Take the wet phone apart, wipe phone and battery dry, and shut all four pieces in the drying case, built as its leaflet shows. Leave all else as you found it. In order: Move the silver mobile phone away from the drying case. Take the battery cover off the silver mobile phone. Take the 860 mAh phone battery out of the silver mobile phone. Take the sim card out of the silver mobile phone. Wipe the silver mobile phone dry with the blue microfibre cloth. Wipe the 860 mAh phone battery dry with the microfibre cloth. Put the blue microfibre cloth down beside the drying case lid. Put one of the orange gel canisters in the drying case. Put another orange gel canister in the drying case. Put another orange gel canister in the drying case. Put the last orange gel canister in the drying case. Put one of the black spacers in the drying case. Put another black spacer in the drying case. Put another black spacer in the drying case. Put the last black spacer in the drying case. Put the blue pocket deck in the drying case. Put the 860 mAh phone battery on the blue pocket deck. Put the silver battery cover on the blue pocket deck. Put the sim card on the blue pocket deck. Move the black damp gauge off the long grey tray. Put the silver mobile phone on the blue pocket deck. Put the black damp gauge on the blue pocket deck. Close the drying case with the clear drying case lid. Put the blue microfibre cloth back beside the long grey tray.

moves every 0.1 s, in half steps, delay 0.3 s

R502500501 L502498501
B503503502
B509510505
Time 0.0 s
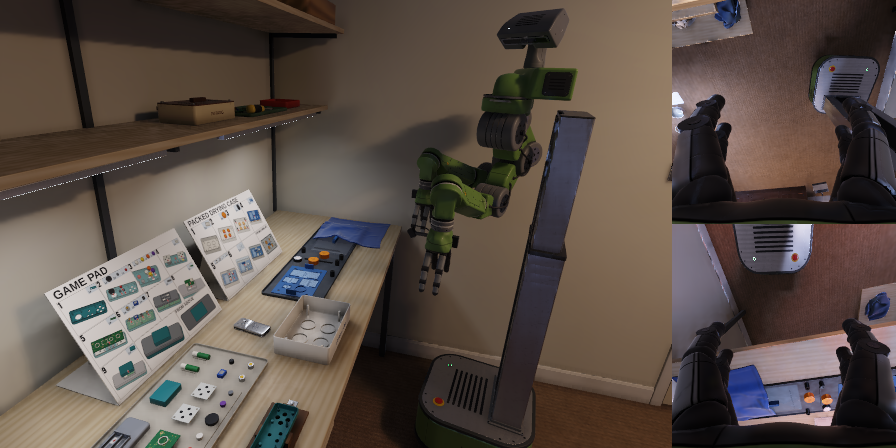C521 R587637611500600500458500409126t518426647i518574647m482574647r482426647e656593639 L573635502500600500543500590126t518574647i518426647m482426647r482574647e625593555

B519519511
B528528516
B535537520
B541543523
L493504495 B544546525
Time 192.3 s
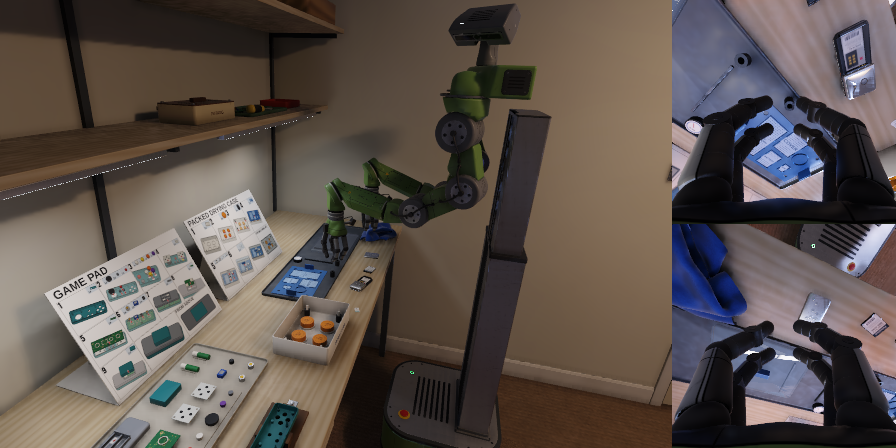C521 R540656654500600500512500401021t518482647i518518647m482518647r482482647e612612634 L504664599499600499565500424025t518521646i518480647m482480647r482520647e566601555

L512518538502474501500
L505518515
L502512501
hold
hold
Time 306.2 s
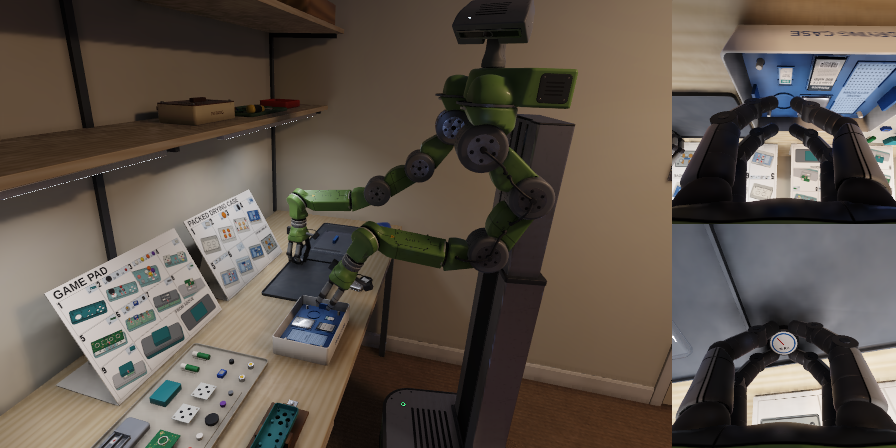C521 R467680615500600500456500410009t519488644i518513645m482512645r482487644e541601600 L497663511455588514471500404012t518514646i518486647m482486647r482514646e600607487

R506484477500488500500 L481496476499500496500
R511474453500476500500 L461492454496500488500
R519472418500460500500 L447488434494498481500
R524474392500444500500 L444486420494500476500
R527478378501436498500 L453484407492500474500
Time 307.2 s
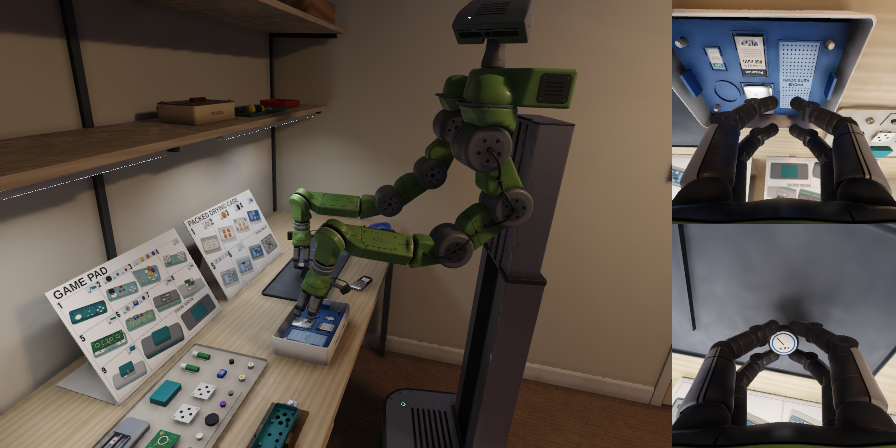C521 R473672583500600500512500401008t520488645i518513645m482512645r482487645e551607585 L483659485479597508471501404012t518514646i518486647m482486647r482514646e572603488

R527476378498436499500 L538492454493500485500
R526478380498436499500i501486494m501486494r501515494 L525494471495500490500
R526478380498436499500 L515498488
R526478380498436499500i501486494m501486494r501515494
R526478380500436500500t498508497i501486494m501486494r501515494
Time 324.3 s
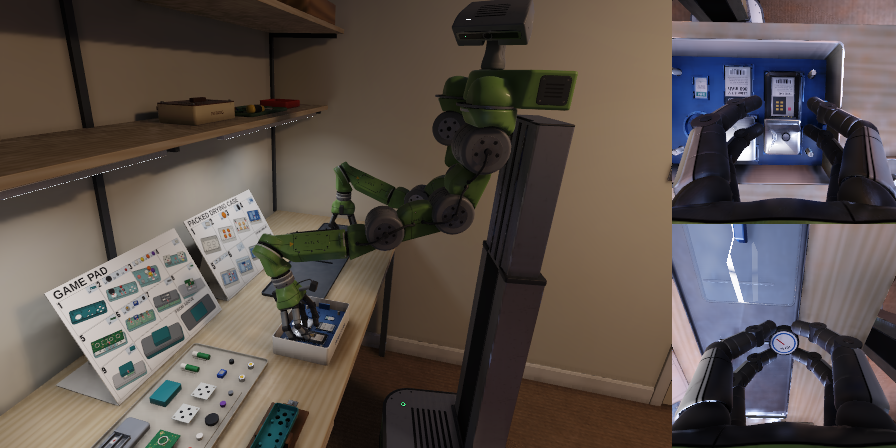C521 R510656630500600500598500481016t519485645i518516645m482517645r482483645e579607597 L483671486539591489472500404050t518533647i518467647m482467647r482533647e534594491

L503480499
hold
hold
hold
hold
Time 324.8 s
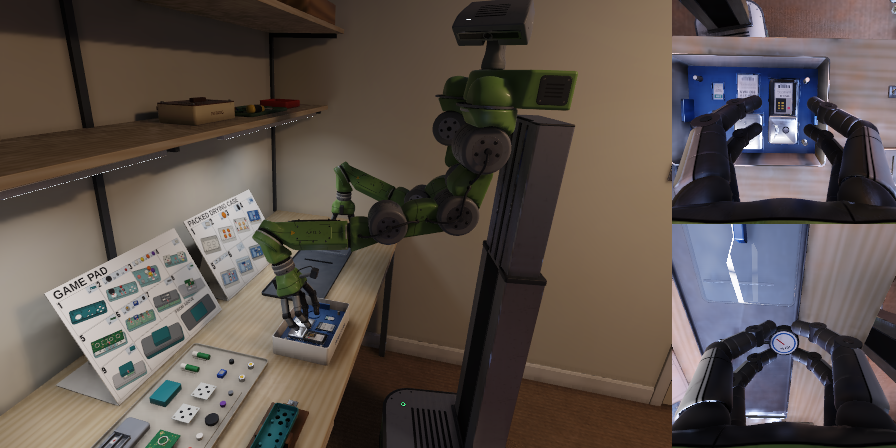C521 R510656630500600500598500481016t519485645i518516645m482517645r482483645e579607597 L483662486539591488472500404050t518533647i518467647m482466647r482533647e535590491

hold
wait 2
Rt499501502i500499502m500498502r500501502
hold
Rt499502501i500497501m500497501r500502501
Rt500501499i500497499m500497499r500502499
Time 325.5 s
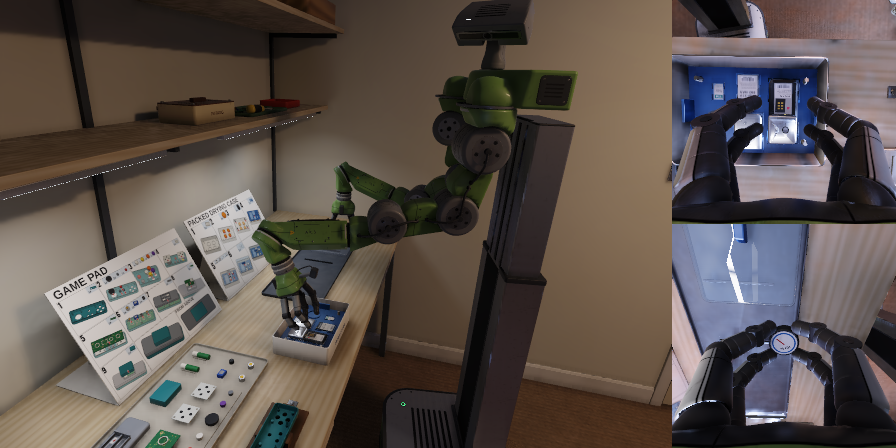C521 R510656630500600500598500481016t519485645i518516646m482517646r482483645e579607597 L483662486539591489472500404050t518533647i518467647m482466647r482533647e535590491

Rt500506497i500490496m500490495r500510496
Rt500511495i500484493m500483492r500517493
Rt500513495i500483492m500481492r500519492
Rm500483493r500517493
hold
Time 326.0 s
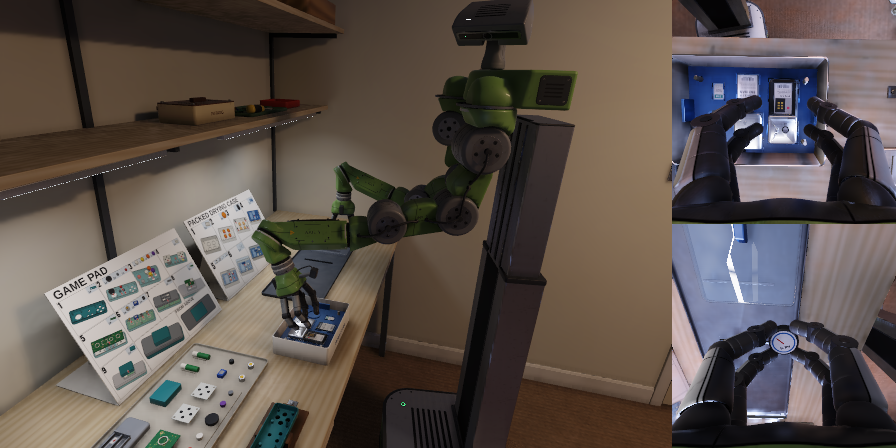C521 R510656630500600500598500481010t519487645i518512645m482513645r482486646e579607597 L483662486539591489472500404050t518533647i518467647m482466647r482533647e535590491

hold
R496500469 L517492470505500517500
R490502435 L533484438511500536500
R487502406 L548478420514500543500
R485502388 L549476418513500545500
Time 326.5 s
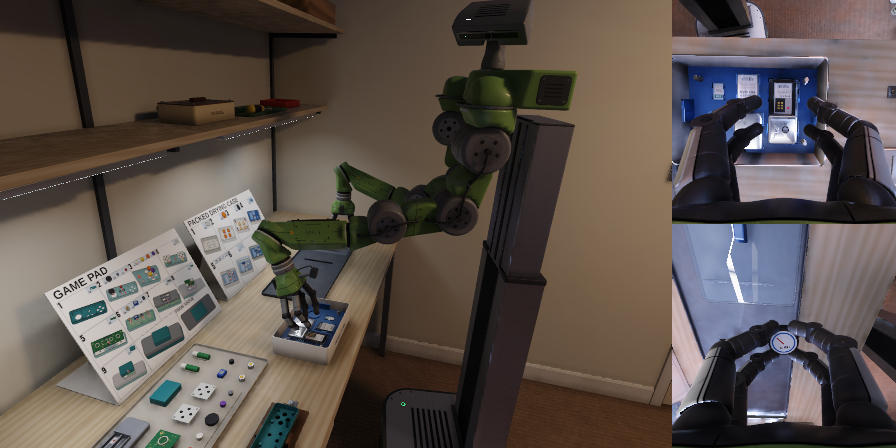C521 R509657628500600500598500481009t519488645i518512645m482513646r482486645e579607596 L484661484535593490472500404050t518533647i518467647m482466647r482533647e539592490

R481504382 L539480433510500538500
R476506383 L525486454506500525500
R476506385 L510494478502500511500
R476508385 L503500492
R477504386
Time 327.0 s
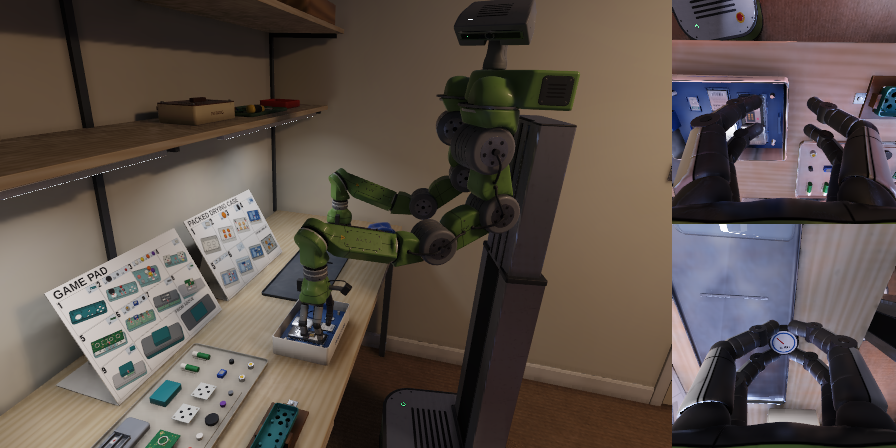C521 R505657599500600501598500481009t519488645i518512645m482513646r482486645e580609590 L493656467501600500471500404050t518533647i518467647m482466647r482533647e566602485

R480504384
R481504382
R481504382
R478502384
R478504384
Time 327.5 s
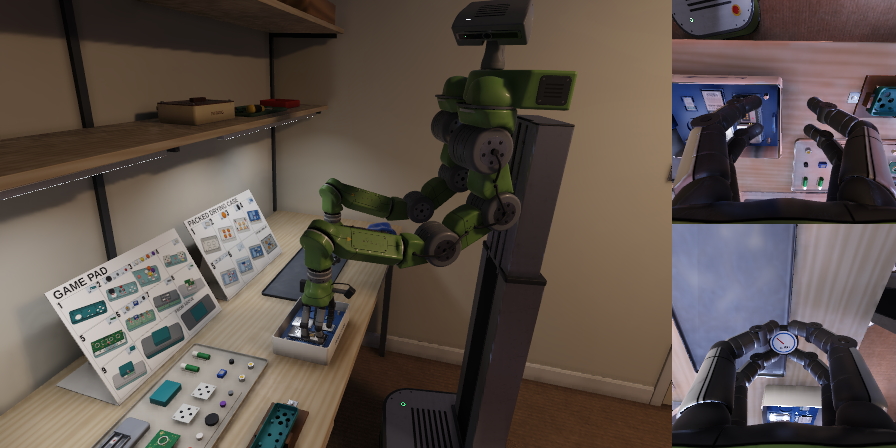C521 R499659569501600501598500481009t519488645i518512645m482513646r482486645e573610583 L493656466500600500472500404050t518533647i518467647m482466647r482533647e567602485

R476504383
R478504384
R478502384
R479502386
R483506400
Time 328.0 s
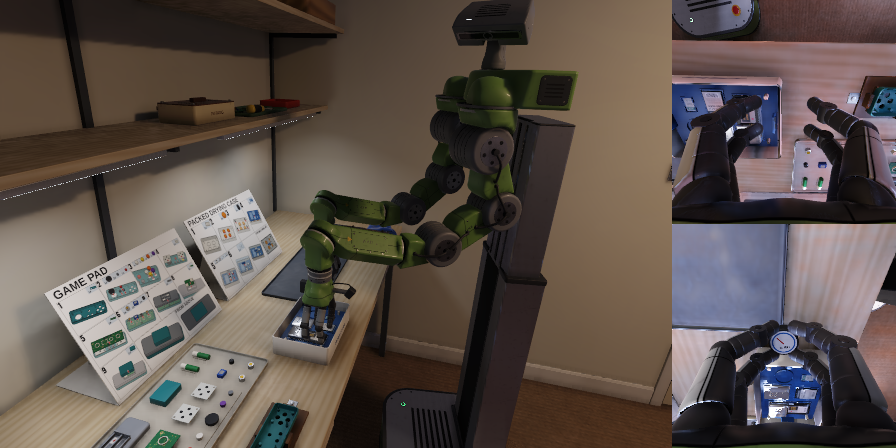C521 R493661538501600501598499481009t519488645i518512645m482513646r482486645e561607571 L493656466500600500472500404050t518533647i518467647m482466647r482533647e567602485

R486512421
R492516452i500485494m500483492
R496516482
R498512499
R501504504
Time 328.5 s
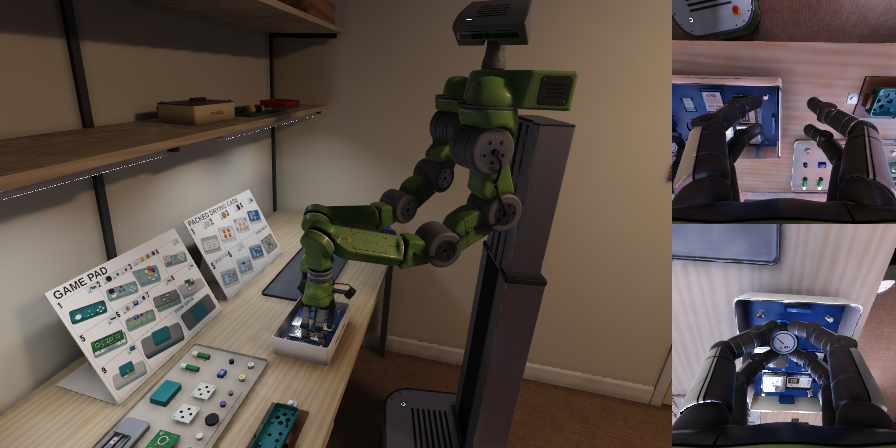C521 R489664514501600501598499481009t519488645i518512645m482513646r482486645e552601557 L493656465500600500472500404050t518533647i518467647m482466647r482533647e567602485

hold
hold
L502498501
hold
hold
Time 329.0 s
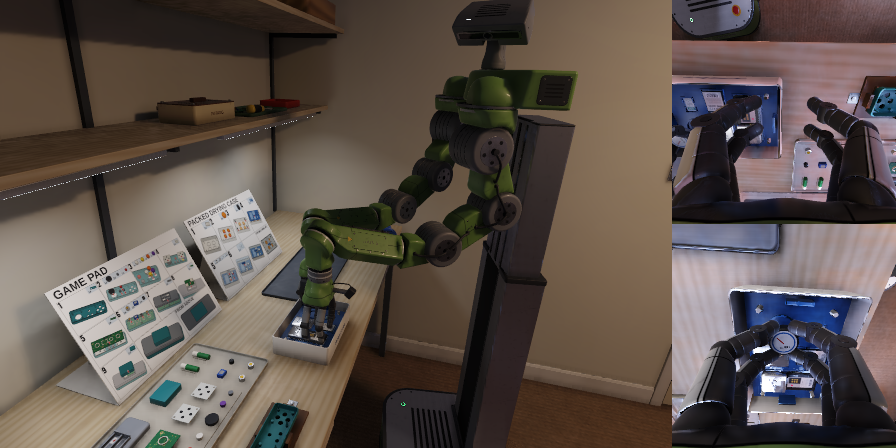C521 R488666514500600500598500481009t519488645i518513646m482513646r482487645e552601557 L493656466500600500472500404050t518533647i518467647m482466647r482533647e567602485

R502498505 L501498504
hold
hold
hold
hold
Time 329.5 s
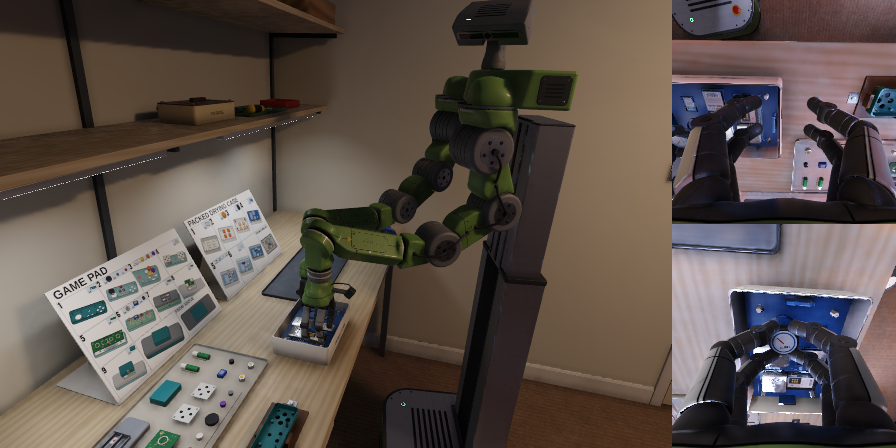C521 R488666514500600500598500481009t519488645i518513646m482513646r482487645e552601558 L493656466500600500472500404050t518533647i518467647m482466647r482533647e567602485

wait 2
R500518500
R498536499
R498538499
R498524499499500502500
R502514501e499494497
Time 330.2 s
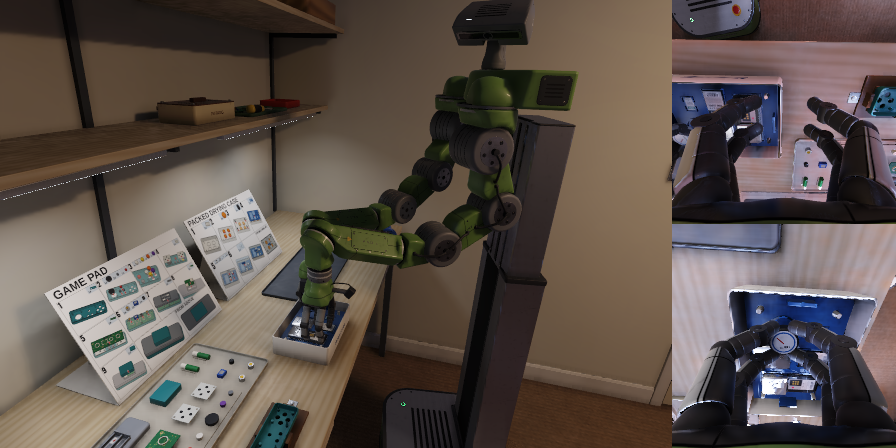C521 R488670514501600500598499481009t519488645i518513646m482513646r482487645e551601557 L493656466500600500472500404050t518533647i518467647m482466647r482533647e567602485

R504506501 Le501508498
hold
Rt499511495i501486494m501483492r501516493
hold
hold
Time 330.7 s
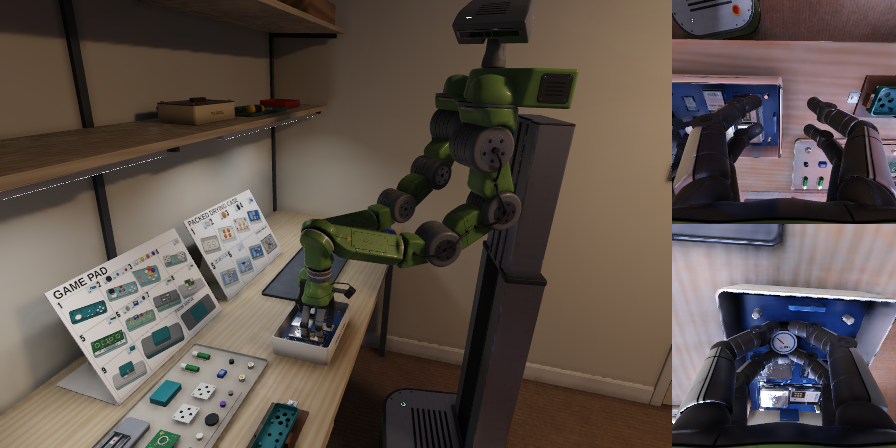C521 R487673513500600500598500481009t519488645i518513646m482513645r482487645e551600557 L493656466500600500472500404050t518533647i518467647m482466647r482533647e567602485

Rt499508496i501489496m501487494r501512495
R503500503t500503499i500496499m500495499r500504499
Rt500499500i500501500m500501500r500499500
Rt500499500r500499500
Rt500498500i500502500m500502500r500498500
Rt500498500i500503500m500503500r500498500
Rt500494500i500507500m500507500r500494500
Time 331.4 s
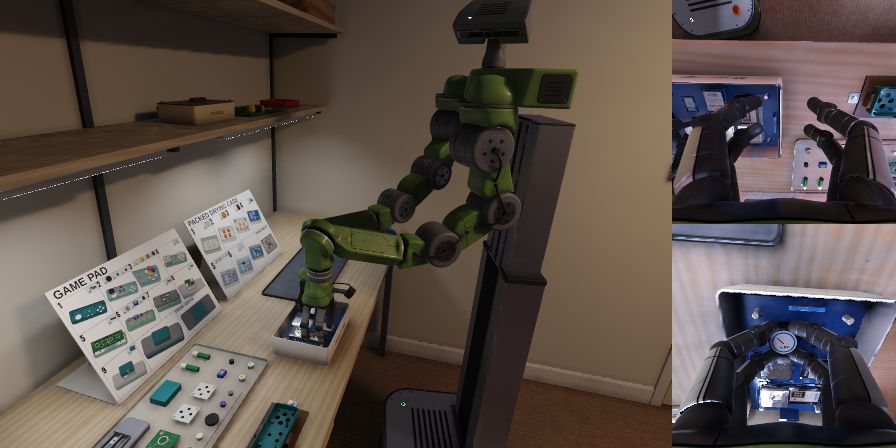C521 R487673513500600500598500481011t519487646i518514646m482514646r482485646e551600557 L493656466500600500472500404050t518533647i518467647m482466647r482533647e567602485

Rt499491501i500510501m500510501r500491501
Ri500511501m500511501r500489501
Ri500507501m500506501r500493501
R502492501i500501500m500501500r500499500
R502470501r500502500
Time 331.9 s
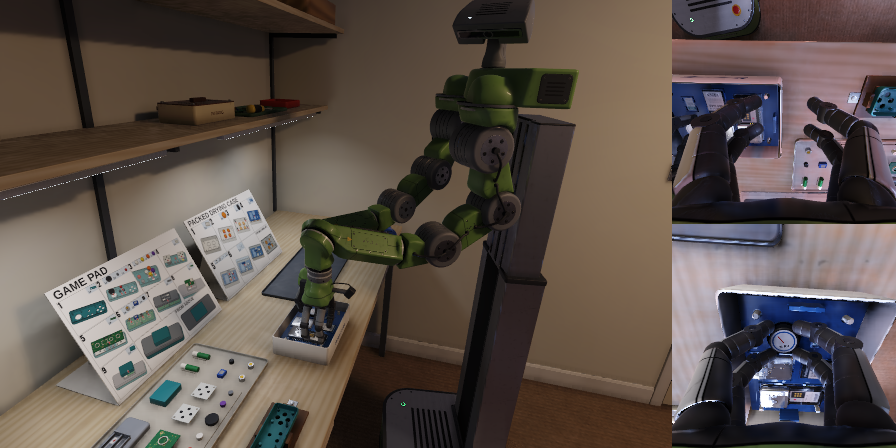C521 R488674514500600500598500481026t519479646i518521646m482521646r482479646e551601557 L493656466500600500472500404050t518533647i518467647m482466647r482533647e567602485

R502450501
R502452501i500499500m500499500
R503466503
R501482503
hold
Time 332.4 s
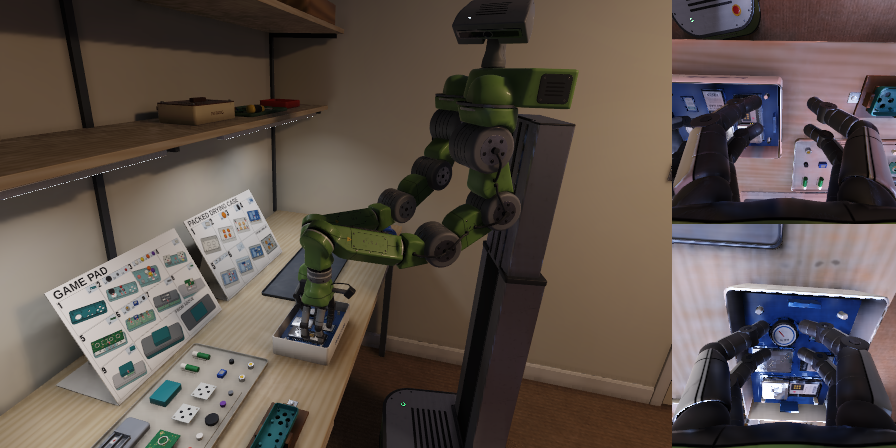C521 R487667513500600500598500481032t519476647i518524646m482524646r482476646e552600557 L493656466500600500472500404050t518533647i518467647m482466647r482533647e567602485

hold
R504498501
hold
hold
hold
